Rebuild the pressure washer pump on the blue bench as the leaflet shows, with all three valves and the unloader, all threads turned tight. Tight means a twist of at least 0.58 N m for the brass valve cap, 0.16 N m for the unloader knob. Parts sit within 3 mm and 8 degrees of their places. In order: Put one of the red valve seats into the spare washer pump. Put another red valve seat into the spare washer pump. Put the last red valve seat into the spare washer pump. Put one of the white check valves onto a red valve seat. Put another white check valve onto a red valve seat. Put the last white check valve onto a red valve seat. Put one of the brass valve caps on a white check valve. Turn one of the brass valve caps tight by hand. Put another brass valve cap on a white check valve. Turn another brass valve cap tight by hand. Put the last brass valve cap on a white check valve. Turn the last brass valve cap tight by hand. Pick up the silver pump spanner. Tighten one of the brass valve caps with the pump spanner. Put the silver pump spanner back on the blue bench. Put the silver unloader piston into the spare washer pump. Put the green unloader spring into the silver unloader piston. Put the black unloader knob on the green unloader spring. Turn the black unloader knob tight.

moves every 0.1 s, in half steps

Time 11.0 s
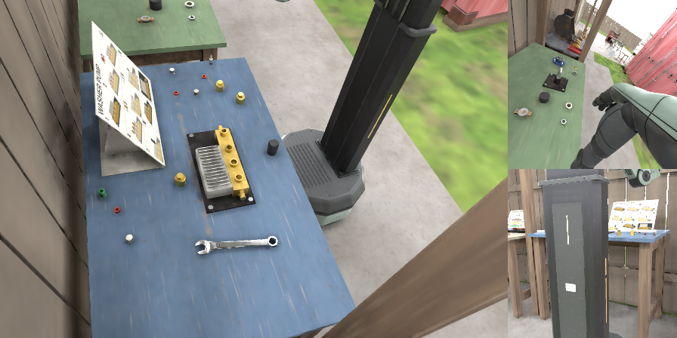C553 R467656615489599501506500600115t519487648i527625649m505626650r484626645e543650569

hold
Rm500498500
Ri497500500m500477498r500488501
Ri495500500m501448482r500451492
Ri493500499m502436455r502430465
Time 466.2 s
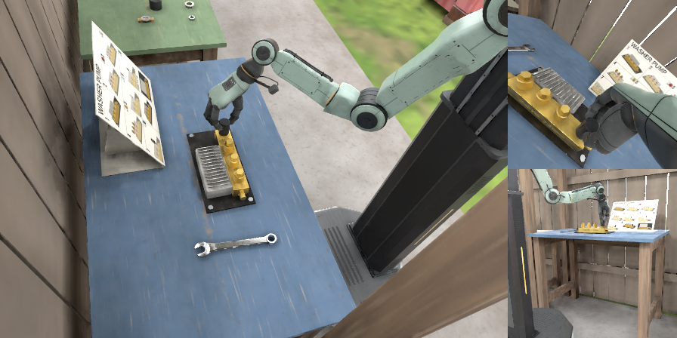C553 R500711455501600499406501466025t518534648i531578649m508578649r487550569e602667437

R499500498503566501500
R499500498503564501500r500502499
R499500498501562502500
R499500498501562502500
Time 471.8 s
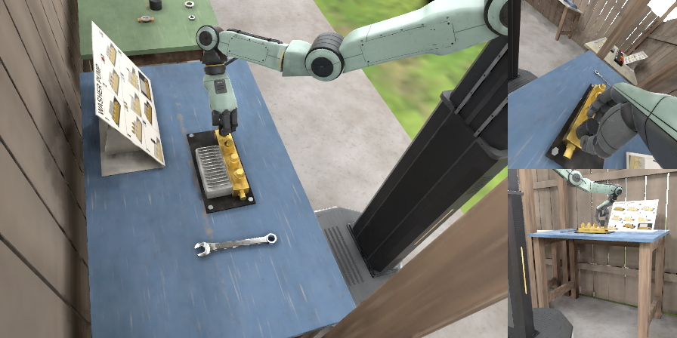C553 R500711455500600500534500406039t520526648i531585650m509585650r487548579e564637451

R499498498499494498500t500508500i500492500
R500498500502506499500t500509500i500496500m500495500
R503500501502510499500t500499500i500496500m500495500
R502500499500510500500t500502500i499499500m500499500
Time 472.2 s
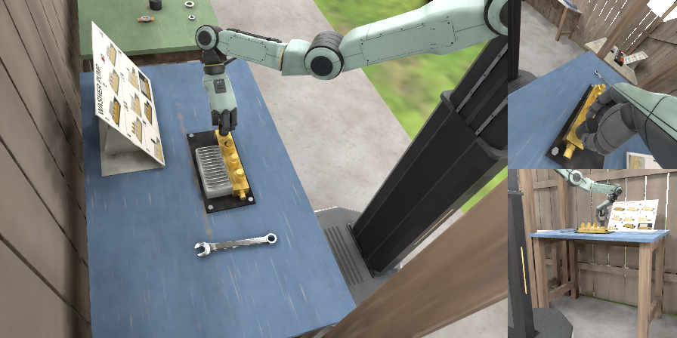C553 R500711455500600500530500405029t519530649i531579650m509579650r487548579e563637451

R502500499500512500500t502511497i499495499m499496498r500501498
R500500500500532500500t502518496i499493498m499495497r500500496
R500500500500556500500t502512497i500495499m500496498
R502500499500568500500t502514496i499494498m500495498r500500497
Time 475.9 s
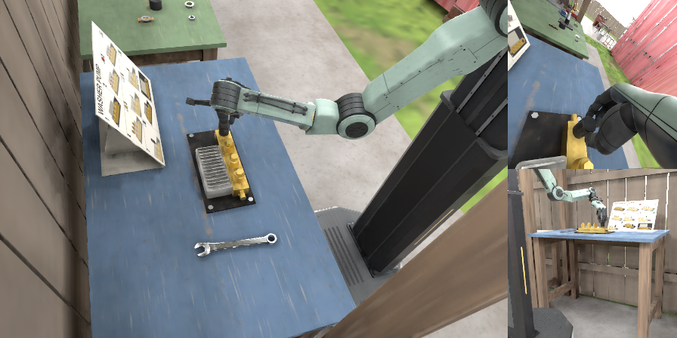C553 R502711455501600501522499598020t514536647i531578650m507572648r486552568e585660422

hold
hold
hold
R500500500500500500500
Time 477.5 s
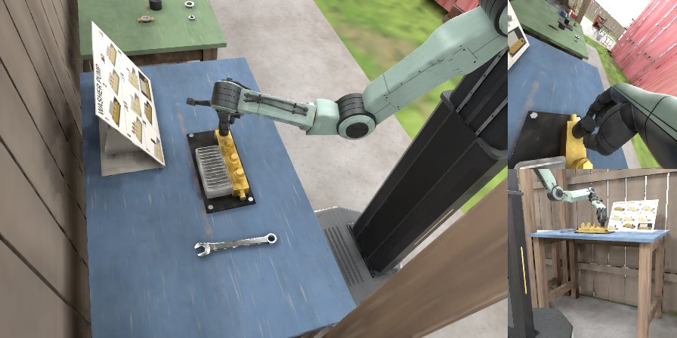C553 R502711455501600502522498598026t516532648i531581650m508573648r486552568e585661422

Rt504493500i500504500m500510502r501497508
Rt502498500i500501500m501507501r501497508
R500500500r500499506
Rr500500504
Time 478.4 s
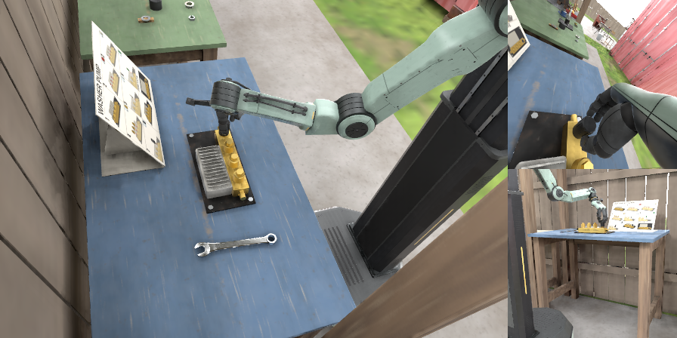C553 R501711455500600501522499598041t519526648i531586650m508586650r487549579e585660422

R489490501
R497478499t500498500i500502500m500502500
R502460499t500495500i500505500m500505500
R504446500502498504500t500492500i500508500m500509500
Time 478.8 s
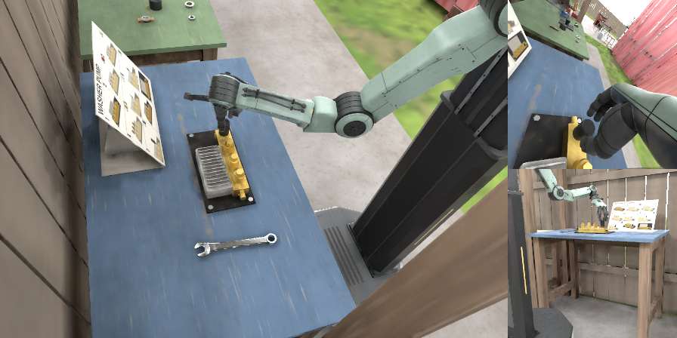C553 R500706455500600500522500598046t519524648i531589650m508589650r487549579e583660422

R514444497506492511500t500490501i500510500m500510500
R527448492510486518500t500489501i500511500m500511500
R537454489512480521500t500491500i500508500m500508500
R542460489513476523500i500505500
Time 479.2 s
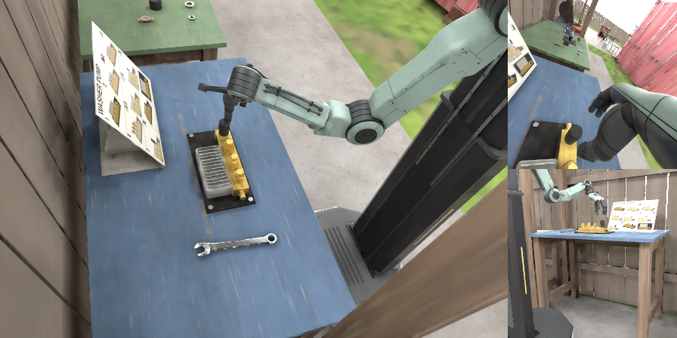C553 R505694454488599505512496599071t519511649i531601650m508601650r487549579e594665420

R546464488511476524500
R546466488511476524500
R541472491510478522500
R535478492508480518500
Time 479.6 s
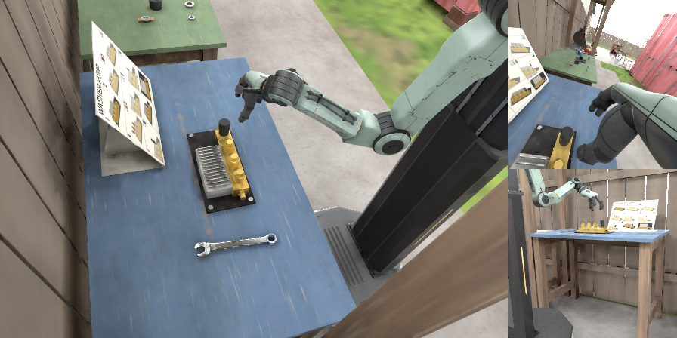C553 R513687452469595509495489599075t519509649i531603650m508603650r487549579e615672420

R526484493505486513500
R519488494503490510500
R510496497501494506500
hold
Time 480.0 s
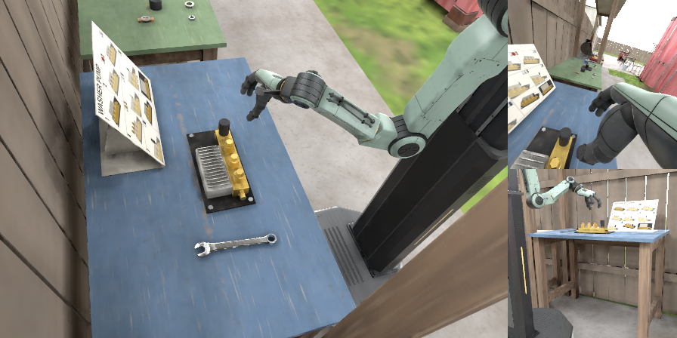C553 R517684451461592509488486598075t519509649i531603650m508603650r487549579e625674420

R500500500
hold
hold
hold
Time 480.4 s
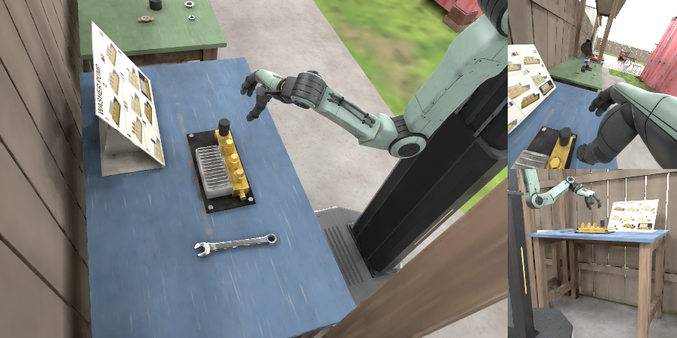C553 R517684451461592509488486598075t519509649i531603650m508603650r487549579e625674420

hold
hold
hold
hold
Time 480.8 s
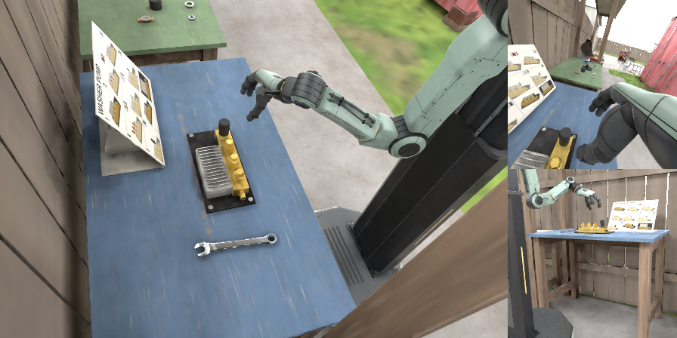C553 R517684451461592509488486598075t519509649i531603650m508603650r487549579e625674420

done
